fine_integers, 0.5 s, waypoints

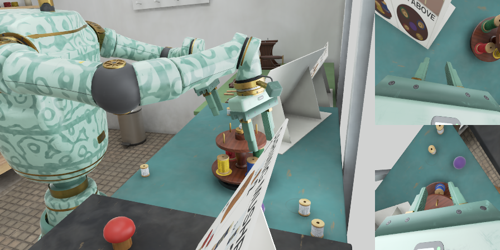R 630 -180 153, 18 -7 -98, -71 -69 -8, 52. L 521 120 131, 32 -9 -94, -26 -97 0, 40. Base. Camera 554 -850 472, -13 92 -37, 99 11 -9
62990,-17987,15262,-28717,12258,-3021,5232,52088,12030,13143,30275,-3955,5163,4000,0,0,0

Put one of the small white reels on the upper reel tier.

67695,-25267,10990,-30486,4823,-6080,5232,52073,12021,13156,30279,-3955,5165,4000,6,-2,0
